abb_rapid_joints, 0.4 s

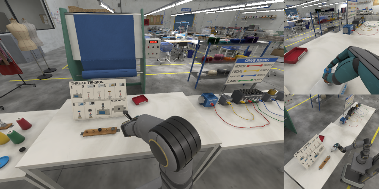R joints -18 6 -5 132 90 -46 12, 498 -38 103, 77 0 -64, 0 -100 0, 6, tips 12 26 104, 13 52 105, 5 37 60. Torso joints 526. Base. Camera 22 126 636, 77 -30 -57, -37 -93 0
MoveAbsJ [-17.7,6.0,-4.6,132.2,90.2,-46.1,12.2], vmax, fine, tool0;
g_MoveTo 5.6;
Set_thumb [12.5,26.0,104.2];
Set_index [12.9,51.8,105.2];
Set_middle [5.1,36.7,59.6];
Set_torso [525.6];
Set_base [0.0,0.0,0.0];

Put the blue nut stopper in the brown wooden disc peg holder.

MoveAbsJ [-17.7,2.6,-4.4,131.3,94.2,-46.5,6.2], vmax, fine, tool0;
g_MoveTo 0.0;
Set_thumb [12.8,33.5,102.4];
Set_index [13.9,45.6,103.1];
Set_middle [5.1,36.7,57.0];
Set_base [0.0,-0.2,0.0];
